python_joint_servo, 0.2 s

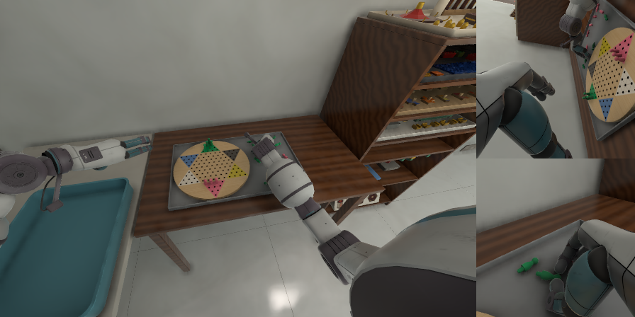R joints 34 22 -3 94 -12 -66 88, 789 -448 9, 53 11 -84, 32 -94 8, 2, tips 24 42 133, 27 74 135, 8 54 93. L joints 63 52 -42 115 80 -40 -67, 729 113 266, 72 -24 -66, 12 97 -22, 119, tips 21 14 152, 30 -130 154, 6 -130 154. Torso joints 481. Base. Camera 186 -35 684, 62 -30 -72, -44 -90 0
right.servo_j([0.598, 0.385, -0.047, 1.646, -0.206, -1.154, 1.544])
right.gripper.move(0.002)
right.move_thumb(0.024, 0.042, 0.133)
right.move_index(0.027, 0.074, 0.135)
right.move_middle(0.008, 0.054, 0.093)
left.servo_j([1.097, 0.899, -0.739, 1.999, 1.392, -0.693, -1.171])
left.gripper.move(0.119)
left.move_thumb(0.021, 0.014, 0.152)
left.move_index(0.030, -0.130, 0.154)
left.move_middle(0.006, -0.130, 0.154)
torso.move(0.481)
base.move(0.000, 0.000, 0.000)

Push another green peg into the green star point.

right.servo_j([0.597, 0.384, -0.044, 1.638, -0.195, -1.146, 1.546])
right.gripper.move(0.000)
right.move_thumb(0.024, 0.044, 0.133)
right.move_index(0.028, 0.069, 0.135)
right.move_middle(0.009, 0.054, 0.093)
left.servo_j([1.100, 0.897, -0.740, 1.997, 1.392, -0.695, -1.170])
left.move_thumb(0.021, 0.013, 0.152)
